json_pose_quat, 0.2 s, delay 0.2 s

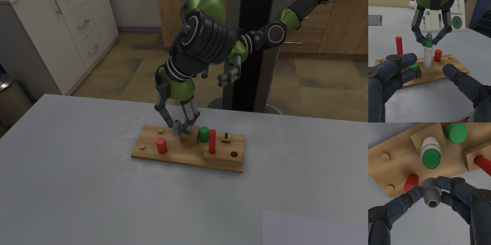R 630 -32 106, 12 -1 -99, 9 100 0, 16, tips 0 -16 145, 12 16 146, -12 18 146. L 452 1 137, 97 -17 -16, -17 -98 0, 34, tips 0 26 145, 12 -25 146, -12 -25 146. Base. Camera 978 182 520, -62 -34 -71, -41 91 -8
{"right": {"position": [0.630, -0.032, 0.106], "rotation": [0.060, 0.046, 0.997, -0.004], "gripper": 0.016, "thumb": [0.000, -0.016, 0.145], "index": [0.012, 0.016, 0.146], "middle": [-0.012, 0.018, 0.146]}, "left": {"position": [0.452, 0.001, 0.137], "rotation": [0.057, 0.757, -0.066, 0.647], "gripper": 0.034, "thumb": [0.000, 0.026, 0.145], "index": [0.012, -0.025, 0.146], "middle": [-0.012, -0.025, 0.146]}, "base": [0.000, 0.000, 0.000]}

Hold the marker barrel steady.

{"right": {"position": [0.629, -0.031, 0.132], "rotation": [0.062, -0.066, 0.996, 0.009], "gripper": 0.002, "thumb": [0.000, -0.003, 0.140], "index": [0.012, 0.004, 0.142], "middle": [-0.012, 0.005, 0.142]}, "left": {"position": [0.467, -0.001, 0.128], "rotation": [0.058, 0.758, -0.066, 0.647]}}
